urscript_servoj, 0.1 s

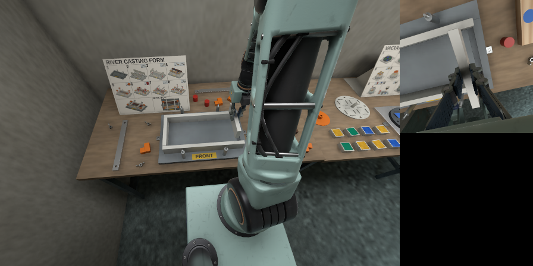R joints -10 21 -24 123 15 38 -24, 414 -75 995, 0 1 -100, -1 -100 -1, 17. Torso joints 430. Base. Head -5 58. Camera -11 129 1552, 53 -5 -85, -9 -100 0
servoj([-0.1769, 0.3695, -0.4266, 2.1505, 0.2556, 0.6697, -0.4202])
rq_move(223)
set_torso([0.430])
set_base([0.000, 0.000, 0.0000])
set_head([-0.0857, 1.0111])

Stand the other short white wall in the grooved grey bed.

servoj([-0.1034, 0.4035, -0.4236, 2.1347, 0.2692, 0.6514, -0.4986])
rq_move(254)
